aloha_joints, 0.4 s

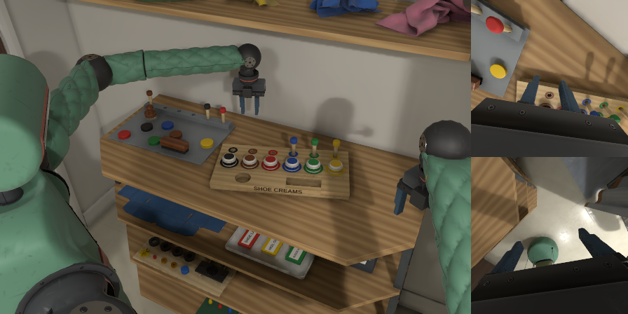R joints 70 48 -52 107 -97 115 -127, 751 -288 1079, 0 0 -100, 0 -100 0, 110. L joints 84 59 -86 85 87 -88 72, 855 507 934, 0 1 -100, 73 -69 0, 39. Torso joints 642. Camera 101 -636 1773, 41 68 -61, 84 -54 -5
[1.474, 1.031, -1.506, 1.480, 1.513, -1.542, 1.259, 0.35, 1.224, 0.844, -0.905, 1.869, -1.694, 2.011, -2.224, 1.00, 0.642]

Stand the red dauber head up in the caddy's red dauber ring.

[1.453, 1.135, -1.492, 1.435, 1.515, -1.531, 1.111, 0.35, 1.222, 0.845, -0.906, 1.868, -1.696, 2.009, -2.225, 1.00, 0.644]
